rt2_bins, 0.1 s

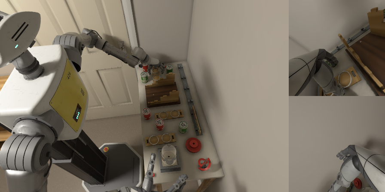R 476 -255 1266, 54 84 1, 78 -49 -38, 104, tips 9 -10 133, 25 112 135, 7 113 135, -11 113 131. L 448 562 875, 2 0 -100, -100 -9 -2, 79, tips 11 -4 134, 26 -98 135, 7 -99 135, -11 -44 71. Base. Camera 464 -420 1894, -8 60 -80, 99 0 -11

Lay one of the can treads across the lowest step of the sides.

0 128 128 128 128 128 128 0 128 128 128 128 128 128 128 128 128 128 128 128 128 129 121 128 128 128 61 128 128 128 128 128 128 128 128 128 128 128 128 128 128 128
